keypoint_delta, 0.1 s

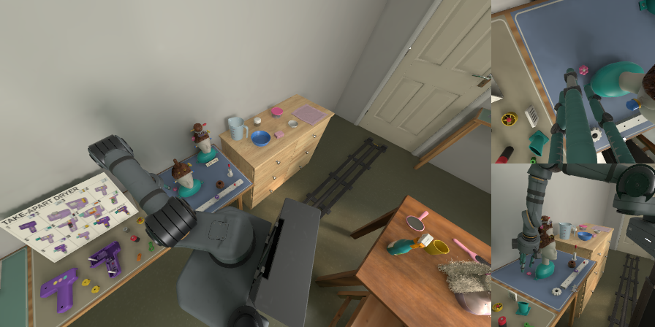R -493 879 486, -9 94 34, 44 -27 85, 45. Base. Camera 978, 0 79 61, 100 0 0

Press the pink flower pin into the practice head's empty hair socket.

R497506516489499490475501498 B500500500
